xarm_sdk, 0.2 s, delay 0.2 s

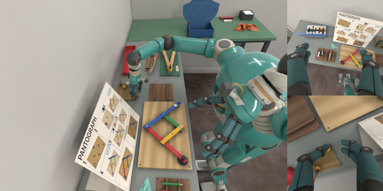R 570 -139 98, -1 1 -100, 45 89 1, 30, tips 0 -24 146, 12 23 147, -12 23 146. L 379 376 434, 68 -2 -74, 3 -100 6, 126, tips 0 75 145, 12 -74 147, -12 -74 147. Base. Camera 505 652 809, 3 -73 -68, -100 2 -6
right.set_servo_cartesian([570.4, -139.2, 98.4, 179.6, -0.8, 153.3])
right.set_gripper_position(202)
right.move_thumb(0.0, -24.2, 145.6)
right.move_index(11.5, 22.9, 146.6)
right.move_middle(-11.5, 22.9, 146.3)
left.set_servo_cartesian([378.6, 375.9, 434.2, 175.5, -42.5, 5.0])
left.set_gripper_position(850)
left.move_thumb(0.0, 75.1, 145.4)
left.move_index(11.5, -74.1, 146.5)
left.move_middle(-11.5, -74.1, 146.5)
base.move(0.0, 0.0, 0.0)

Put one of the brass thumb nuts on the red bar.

right.set_servo_cartesian([599.9, -194.5, 82.6, 179.6, -0.4, 166.7])
right.set_gripper_position(200)
right.move_thumb(0.0, -23.7, 145.5)
right.move_index(11.5, 23.4, 146.6)
right.move_middle(-11.5, 23.0, 146.2)
left.set_servo_cartesian([378.4, 376.0, 434.5, 175.5, -42.5, 5.0])
